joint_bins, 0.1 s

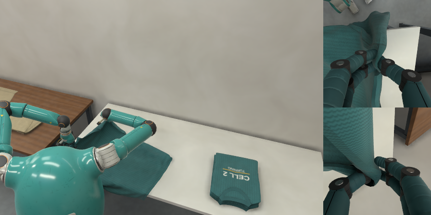R joints 66 65 -57 108 43 -61 24, 604 -223 162, 71 9 -70, 49 64 59, 0, tips 0 -8 146, 12 4 148, -12 3 147. L joints 116 37 -95 117 -79 69 151, 325 1 160, 2 3 -100, 62 78 3, 0, tips 0 4 147, 12 -6 147, -12 -5 148. Torso joints 479. Base. Camera -861 -317 1319, 79 -16 -60, -19 -98 2

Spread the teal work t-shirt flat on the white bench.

130 125 127 124 130 126 125 0 128 128 128 128 128 128 128 128 128 126 130 127 127 127 127 125 0 128 128 128 128 128 128 128 128 128 128 128 128 128
